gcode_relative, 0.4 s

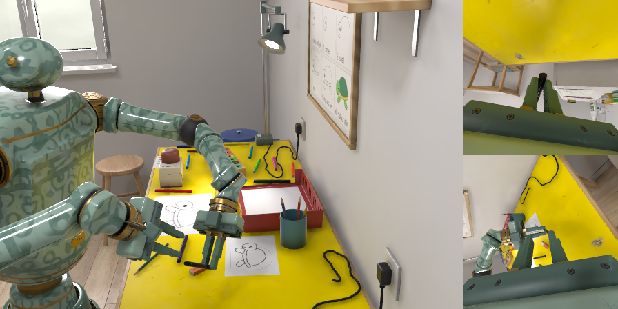R 547 -209 260, 41 65 -65, 0 -71 -71, 27. L 563 -69 130, -3 -73 -68, 99 -11 7, 12. Base. Camera 939 -1010 769, -29 89 -35, 95 30 -4

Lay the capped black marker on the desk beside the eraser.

T1 G91 G1 X-5.6 Y-7.8 Z8.2
T2 G91 G1 X-30.2 Y53.2 Z-56.7 A23.4 B-2.8 C-17.0 S0.2
